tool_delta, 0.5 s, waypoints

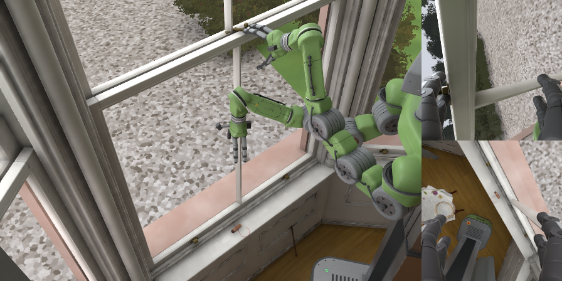R 40 1148 1119, -6 100 -5, -15 4 99, 126, tips 18 -74 147, 18 74 147, -18 74 147, -18 -74 147. L 124 756 1257, -62 46 63, 33 89 -32, 126, tips 18 74 147, 18 -74 146, -18 -72 147, -18 74 147. Camera 2399, -4 70 71, 100 6 0

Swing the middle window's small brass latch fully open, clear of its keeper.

R499502500500500500500 L528493522499501502500i500500500m500497499
